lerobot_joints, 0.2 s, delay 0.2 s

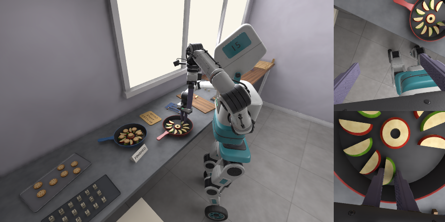R joints 64 44 -75 122 -108 96 18, 361 -158 881, 0 1 -100, 84 -55 0, 22. L joints 154 35 -108 95 143 -107 60, 325 164 1294, 0 0 -100, 0 -100 0, 128. Torso joints 390. Base. Camera 328 895 1718, 14 -81 -57, -99 -17 0
{"right_j1.pos": 63.6, "right_j2.pos": 43.9, "right_j3.pos": -75.3, "right_j4.pos": 122.1, "right_j5.pos": -108.0, "right_j6.pos": 96.1, "right_j7.pos": 18.0, "right_grip.pos": 17, "left_j1.pos": 153.9, "left_j2.pos": 34.6, "left_j3.pos": -107.9, "left_j4.pos": 94.5, "left_j5.pos": 143.1, "left_j6.pos": -106.9, "left_j7.pos": 59.7, "left_grip.pos": 100, "t1.pos": 389.6, "forward.pos": 0.0, "left.pos": 0.0, "turn_left.pos": 0.0}

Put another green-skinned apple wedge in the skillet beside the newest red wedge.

{"right_j1.pos": 63.9, "right_j2.pos": 43.9, "right_j3.pos": -75.0, "right_j4.pos": 122.3, "right_j5.pos": -107.5, "right_j6.pos": 96.4, "right_j7.pos": 18.1, "right_grip.pos": 29, "left_j1.pos": 153.9, "left_j2.pos": 34.6, "left_j3.pos": -107.9, "left_j4.pos": 94.5, "left_j5.pos": 143.1, "left_j6.pos": -106.9, "left_j7.pos": 59.7, "left_grip.pos": 100, "t1.pos": 389.6, "forward.pos": -0.2, "left.pos": 0.0, "turn_left.pos": 0.0}
